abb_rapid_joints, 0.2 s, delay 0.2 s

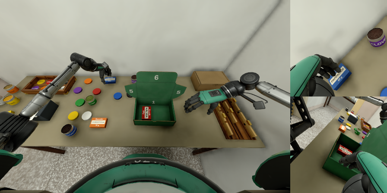R joints 13 76 -23 108 118 -72 -73, 341 -269 907, -14 15 -98, 5 99 14, 96, tips 15 -12 123, 21 106 124, 4 106 125, -12 107 122, -28 105 102. L joints 44 41 -37 86 45 -64 14, 602 258 896, -1 1 -100, -98 19 1, 66, tips 15 -6 125, 21 -88 126, 4 -87 126, -13 -88 122, -27 -86 110. Torso joints 298. Base. Head 0 49. Camera 108 0 1345, 60 0 -80, 0 -100 0
T_ROB_R: MoveAbsJ [12.9,75.7,-23.3,107.6,118.3,-72.1,-73.0], vmax, fine, tool0;
T_ROB_R: g_MoveTo 96.0;
T_ROB_R: Set_thumb [14.8,-12.1,123.0];
T_ROB_R: Set_index [20.9,105.5,124.3];
T_ROB_R: Set_middle [4.0,106.5,125.3];
T_ROB_R: Set_ring [-12.4,106.9,121.7];
T_ROB_R: Set_little [-27.9,104.6,102.1];
T_ROB_L: MoveAbsJ [43.7,41.4,-36.6,85.7,44.7,-64.2,14.0], vmax, fine, tool0;
T_ROB_L: g_MoveTo 66.4;
T_ROB_L: Set_thumb [14.9,-6.0,124.6];
T_ROB_L: Set_index [21.2,-87.6,126.0];
T_ROB_L: Set_middle [3.6,-87.3,125.8];
T_ROB_L: Set_ring [-12.8,-88.1,121.9];
T_ROB_L: Set_little [-26.8,-86.2,110.0];
Set_torso [298.0];
Set_base [0.0,0.0,0.0];
Set_head [0.0,48.9];

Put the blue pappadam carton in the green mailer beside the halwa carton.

T_ROB_R: Set_thumb [14.9,-11.7,122.8];
T_ROB_R: Set_index [20.8,105.4,124.6];
T_ROB_R: Set_middle [4.4,105.8,125.5];
T_ROB_R: Set_ring [-12.2,107.0,121.5];
T_ROB_R: Set_little [-27.8,104.7,102.2];
T_ROB_L: MoveAbsJ [55.8,27.6,-39.0,58.4,33.2,-60.0,20.8], vmax, fine, tool0;
T_ROB_L: Set_thumb [14.9,-6.1,124.7];
T_ROB_L: Set_index [21.2,-87.8,125.9];
T_ROB_L: Set_middle [3.7,-87.2,125.8];
T_ROB_L: Set_ring [-12.8,-88.3,121.9];
T_ROB_L: Set_little [-27.7,-89.7,108.6];
Set_head [-0.2,48.9];
